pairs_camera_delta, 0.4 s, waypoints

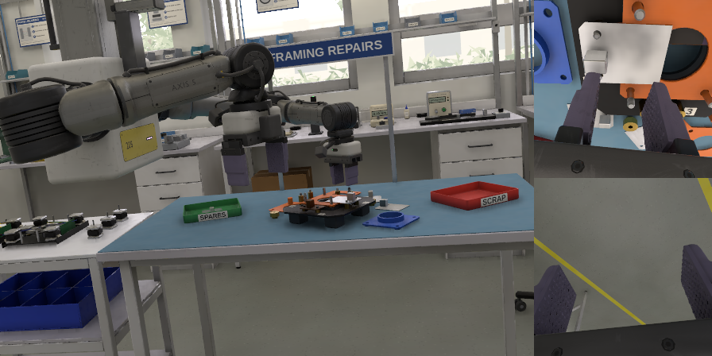R -14 -11 948, 12 98 18, 62 -21 75, 94. L 212 5 1544, 11 98 18, -63 -7 77, 40. Base. Camera 412, -12 -98 -18

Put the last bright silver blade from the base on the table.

R: position x=+0 y=+0 z=+0 | L: position x=-4 y=+2 z=-41 rotation rx=-0.9 ry=-8.1 rz=-1.4 | base forward=+0 left=+0 turn_left=+0.0
